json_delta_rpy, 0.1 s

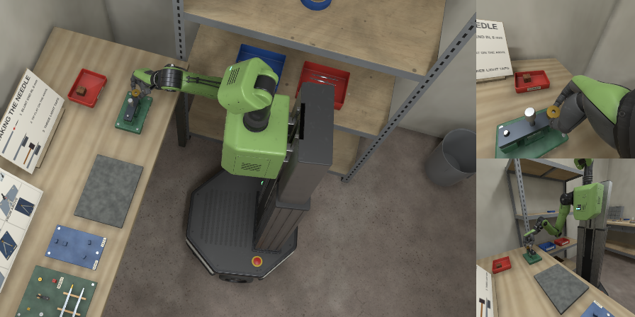R 456 -257 84, 32 25 -92, 61 -79 0, 11, tips 12 29 123, 15 65 125, 7 45 62, -10 43 56. Base. Camera 130 606 1774, -3 -36 -93, -99 -9 7

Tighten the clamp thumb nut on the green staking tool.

{"arm": {"grip": 0.00, "thumb": {"thumb_x": -4.0, "thumb_y": -8.1, "thumb_z": 2.0}, "index": {"index_x": -1.2, "index_y": 8.1, "index_z": 2.0}}}
